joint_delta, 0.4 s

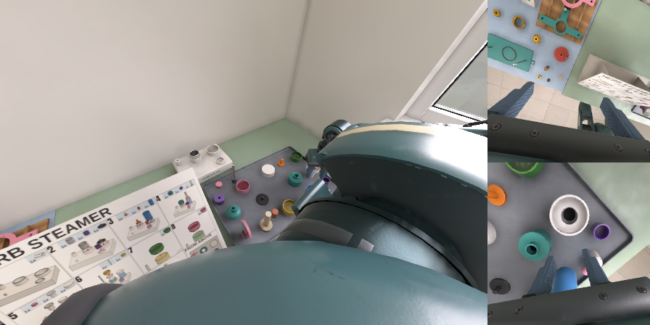R joints 92 117 -117 112 -101 66 -137, 199 -545 78, 1 0 -100, -71 -70 -1, 44. L joints -25 130 36 88 126 -95 21, 438 367 435, 0 0 -100, 0 -100 0, 110. Torso joints 447. Base. Head -43 46. Camera 88 -55 576, 51 -48 -72, -68 -73 0

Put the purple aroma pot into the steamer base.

R502522477391543463357500 L500500500499500500500500 B500500500
